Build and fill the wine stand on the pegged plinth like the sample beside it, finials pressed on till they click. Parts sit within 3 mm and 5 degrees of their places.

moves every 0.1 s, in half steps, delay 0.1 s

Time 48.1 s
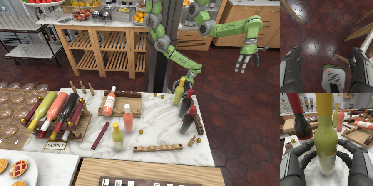C547 R566671416441524423421500561053t518465646i518534646m482534646r482465646e541622494 L669633433518592464412499452126t518574647i518426647m482426647r482574647e625605519

Rt500514497i500479495m500478495r500522495
Rt500530490i500457483m500457483r500544483
Rt500540483i500446472m500446471r500555471
Rm500447472
Rt500538484i500448473r500553472
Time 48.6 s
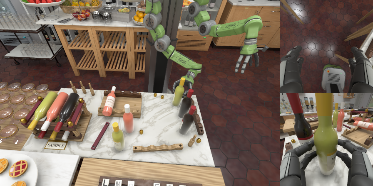C547 R566671416441524423421500561050t519466646i518533646m482533646r482466646e541622494 L669633433518592464412499452126t518574647i518426647m482426647r482574647e625605519

hold
hold
R499488502
R499472502
R500446500494504493500
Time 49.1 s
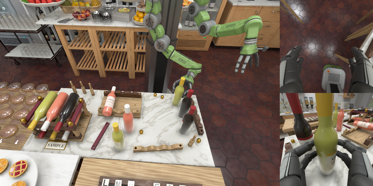C547 R566671416441524423421500561050t519467646i518533646m482533646r482467646e540622494 L669633433518592464412499452126t518574647i518426647m482426647r482574647e625605519

R494432500487512489500 L497498503
R467442500481518482500
R439466497479522481500
R422486495478524479500
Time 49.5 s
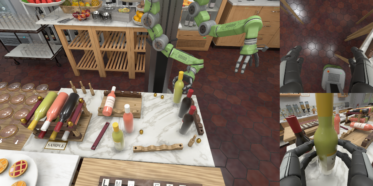C547 R561659416436524427427512567050t519467646i518533646m482533646r482467646e537621495 L669633433518592464412499452126t518574647i518426647m482426647r482574647e625605519

R422492495476526479500
R425496496476524479500
R429496495476524477500
R431496497476524477500
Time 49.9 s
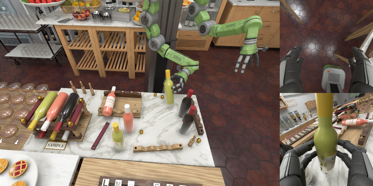C547 R545659414428524435443534575050t519467646i518533646m482533646r482467646e531622497 L669633433518592464412499452126t518574647i518426647m482426647r482574647e625605519

R435494496476524479500
R435496498478524479500
R435496498478524477500
R435496498476524477500
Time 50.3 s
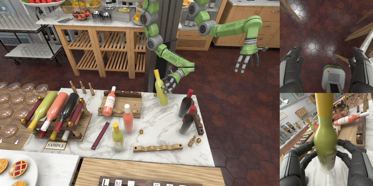C547 R532658413422526444463553576050t519467646i518533646m482533646r482467646e527622499 L669633433518592464412499452126t518574647i518426647m482426647r482574647e625605519

R437496497476524479500
R439496497478524479500
R439496497478524477500
R437494497476524477500
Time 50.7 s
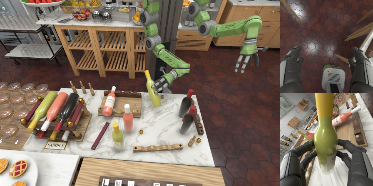C547 R518659412417531453486569571050t519467645i518533646m482533646r482467646e524623501 L669633433518592464412499452126t518574647i518426647m482426647r482574647e625605519

R437494497476524479500
R439494497478524479500
R439496497478524479500
R437494497476524477500
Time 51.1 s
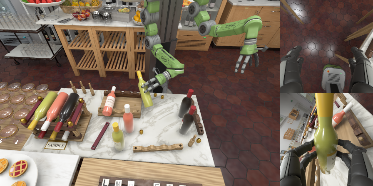C547 R505659411415538463510580560050t519467645i518533646m482533646r482467646e523623502 L669633433518592464412499452126t518574647i518426647m482426647r482574647e625605519

R437494497476524477500
R435494496476524477500
R435494496476524479500
R435496496476524479500
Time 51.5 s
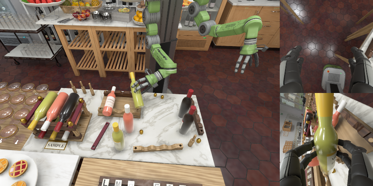C547 R492659410416546471532585543050t519467645i518533646m482533646r482467646e523623503 L669633433518592464412499452126t518574647i518426647m482426647r482574647e625605519

R433500496478522479500
R431506497478522477500
R434516498476524477500
R437530497476524477500
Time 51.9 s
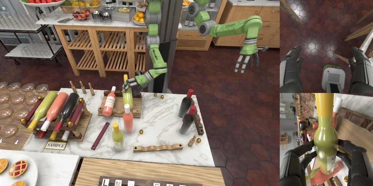C547 R477661409420556477551583523050t519467645i518533646m482533646r482467646e523623502 L669633433518592464412499452126t518574647i518426647m482426647r482574647e625605519

R446544497478522479500
R462550497481520482500
R477548500482518486500
R490540501487512489500
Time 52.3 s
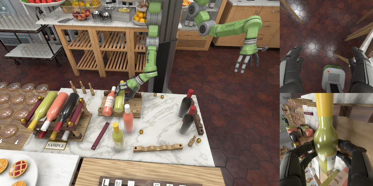C547 R467671408425564481564576502050t519467645i518533646m482533646r482467646e523624498 L669633433518592464412499452126t518574647i518426647m482426647r482574647e625605519

R499528502490508492500
R502512501
hold
hold
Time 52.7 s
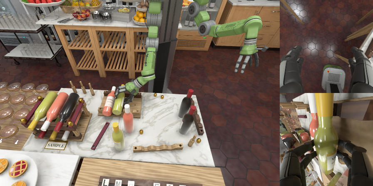C547 R466677408427566481568573495050t519467645i518533646m482533646r482467646e522625496 L669633433518592464412499452126t518574647i518426647m482426647r482574647e625605519

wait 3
R503494503
hold
R503494503
hold
hold
R502502501498500499500
R502512501496498499500
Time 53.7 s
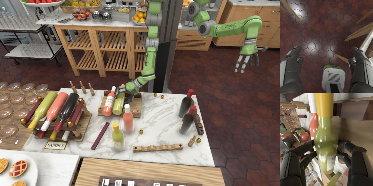C547 R466677408427566481568573495050t519467645i518533646m482533646r482467646e522625496 L669633433518592464412499452126t518574647i518426647m482426647r482574647e625605519

R501518504
R501516504496498501500
R500512502
R501508504
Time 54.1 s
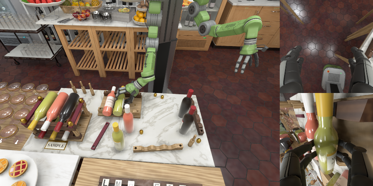C547 R466680408428566479568573494050t519467645i518533646m482533646r482467646e522625497 L669633433518592464412499452126t518574647i518426647m482426647r482574647e625605519

R500504502
R503502503
R503500503
hold
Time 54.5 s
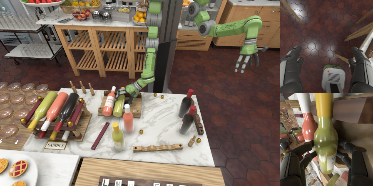C547 R466682408428566478568573494050t519467645i518533646m482533646r482467646e522625497 L669633433518592464412499452126t518574647i518426647m482426647r482574647e625605519

hold
Rt500520495i500471492m500470491r500530491
R500498502t500501500i500499500m500500501r500501500
Rt500499500i500501500m500501500r500499500
R500498502t500499500i500501500m500501500r500499500
R500498502500500500500t500499500i500501500m500501500r500499500
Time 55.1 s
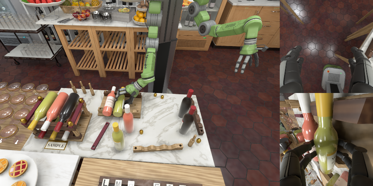C547 R466682408428566478568573494054t519465646i518535646m482535647r482465647e522625496 L669633433518592464412499452126t518574647i518426647m482426647r482574647e625605519

Rt500498500i500501500m500501500r500498500
Rt500497500i500503500m500503500r500497500
hold
Rt500499500r500498500
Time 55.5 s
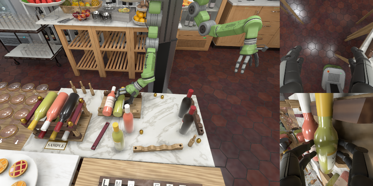C547 R467682408428566478568573494060t519462646i518538646m482538647r482462647e522625497 L669633433518592464412499452126t518574647i518426647m482426647r482574647e625605519

R499500504t500499500
Ri500501500m500501500r500499500
hold
Rm500501500
Rt500500501
hold
R505492503
R516482506
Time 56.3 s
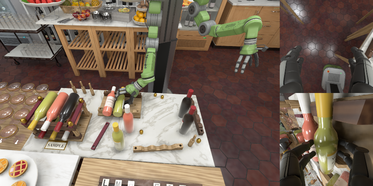C547 R466682408428566478568573494062t519461647i518539646m482539646r482461646e522625497 L669633433518592464412499452126t518574647i518426647m482426647r482574647e625605519

R531470509
R544460511
R547442513503496503500t500494500i500506500m500506500r500494500
R542420512509490510500t500492500i500508500m500508500r500492500
